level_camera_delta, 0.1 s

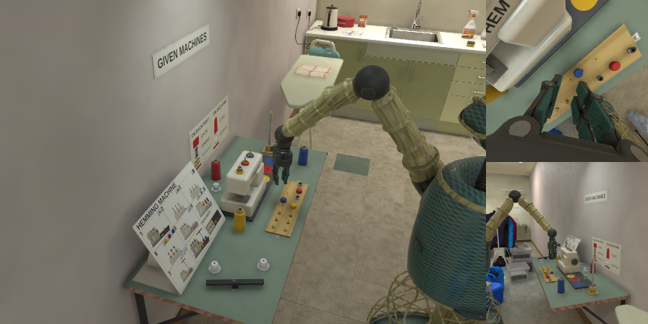R 190 1032 1490, -1 100 0, 97 1 23, 28. Base. Camera 1933, 1 54 84, 100 -2 0

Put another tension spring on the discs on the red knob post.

R534535514500481500500
